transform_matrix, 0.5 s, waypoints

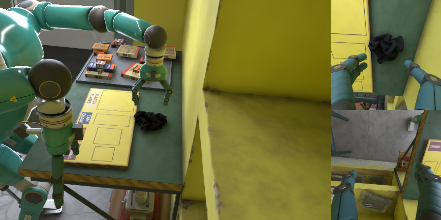R 340 -522 164, 0 -1 -100, 0 100 -1, 126, tips 0 -75 146, 12 74 147, -12 74 147. L 560 -141 107, 0 0 -100, 99 -12 0, 84, tips 0 51 145, 12 -50 147, -12 -50 147. Base. Camera 472 -971 654, 14 81 -57, 99 -11 9
right matrix: -1.000 0.001 -0.002 0.340 0.001 1.000 -0.005 -0.522 0.002 -0.005 -1.000 0.164; gripper: 0.126; thumb: 0.000 -0.075 0.146; index: 0.012 0.074 0.147; middle: -0.012 0.074 0.147
left matrix: 0.117 0.993 0.004 0.560 0.993 -0.117 0.000 -0.141 0.001 0.004 -1.000 0.107; gripper: 0.084; thumb: 0.000 0.051 0.145; index: 0.012 -0.050 0.147; middle: -0.012 -0.050 0.147
base: 0.000 0.000 0.000

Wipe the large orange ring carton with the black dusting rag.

left matrix: 0.117 0.993 0.004 0.561 0.993 -0.117 0.000 -0.130 0.001 0.004 -1.000 0.049; gripper: 0.071; thumb: 0.000 0.044 0.145; index: 0.012 -0.043 0.147; middle: -0.012 -0.043 0.147
